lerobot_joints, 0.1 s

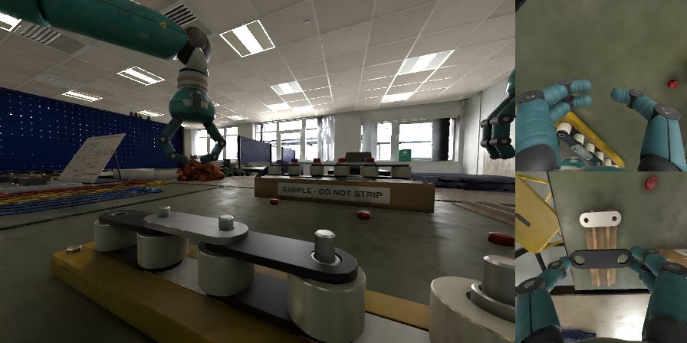R joints 121 101 -80 95 106 -99 -44, 479 -440 125, 1 0 -100, 39 92 0, 85, tips 0 -53 145, 12 49 147, -12 49 147. L joints 132 59 -89 86 -70 90 -6, 562 146 101, 1 1 -100, 51 -86 0, 25, tips 0 21 130, 12 -20 131, -12 -20 131. Torso joints 371. Base. Camera 185 2 102, 100 3 -5, 3 -100 0
{"right_j1.pos": 120.9, "right_j2.pos": 101.0, "right_j3.pos": -79.6, "right_j4.pos": 95.3, "right_j5.pos": 106.1, "right_j6.pos": -98.7, "right_j7.pos": -44.3, "right_grip.pos": 67, "right_thumb_x.pos": 0.0, "right_thumb_y.pos": -52.7, "right_thumb_z.pos": 145.5, "right_index_x.pos": 11.5, "right_index_y.pos": 49.3, "right_index_z.pos": 146.7, "right_middle_x.pos": -11.5, "right_middle_y.pos": 48.6, "right_middle_z.pos": 146.5, "left_j1.pos": 132.3, "left_j2.pos": 59.5, "left_j3.pos": -89.4, "left_j4.pos": 86.2, "left_j5.pos": -70.5, "left_j6.pos": 89.6, "left_j7.pos": -5.6, "left_grip.pos": 20, "left_thumb_x.pos": 0.0, "left_thumb_y.pos": 21.4, "left_thumb_z.pos": 129.5, "left_index_x.pos": 11.5, "left_index_y.pos": -20.4, "left_index_z.pos": 130.8, "left_middle_x.pos": -11.5, "left_middle_y.pos": -20.3, "left_middle_z.pos": 130.8, "t1.pos": 371.0, "forward.pos": 0.0, "left.pos": 0.0, "turn_left.pos": 0.0}

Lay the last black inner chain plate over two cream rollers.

{"right_j1.pos": 121.1, "right_j2.pos": 100.8, "right_j3.pos": -79.3, "right_j4.pos": 94.9, "right_j5.pos": 106.1, "right_j6.pos": -99.4, "right_j7.pos": -44.4, "right_grip.pos": 56, "right_thumb_x.pos": 0.0, "right_thumb_y.pos": -44.0, "right_thumb_z.pos": 145.6, "right_index_x.pos": 11.5, "right_index_y.pos": 42.1, "right_index_z.pos": 146.9, "right_middle_x.pos": -11.5, "right_middle_y.pos": 42.0, "right_middle_z.pos": 146.5, "left_j1.pos": 132.3, "left_j2.pos": 59.5, "left_j3.pos": -89.4, "left_j4.pos": 86.2, "left_j5.pos": -70.5, "left_j6.pos": 89.6, "left_j7.pos": -5.6, "left_grip.pos": 19, "left_thumb_x.pos": 0.0, "left_thumb_y.pos": 21.3, "left_thumb_z.pos": 129.6, "left_index_x.pos": 11.5, "left_index_y.pos": -20.9, "left_index_z.pos": 130.6, "left_middle_x.pos": -11.5, "left_middle_y.pos": -20.2, "left_middle_z.pos": 131.1, "t1.pos": 371.0, "forward.pos": -0.2, "left.pos": -0.1, "turn_left.pos": 0.0}
